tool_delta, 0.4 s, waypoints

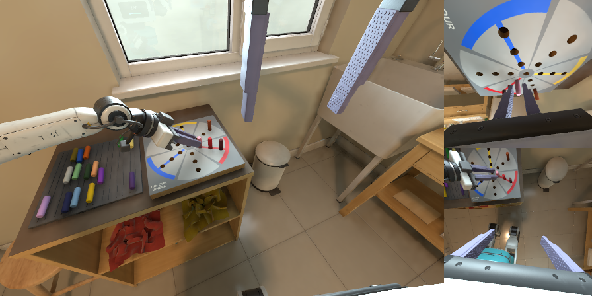R 105 126 210, 0 100 0, 99 0 15, 128. L -98 387 418, 55 72 43, -60 -1 80, 24. Base. Camera 450, 0 71 70, 100 0 0

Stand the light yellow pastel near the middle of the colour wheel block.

R500500500 L520543440500528553500 B500500500
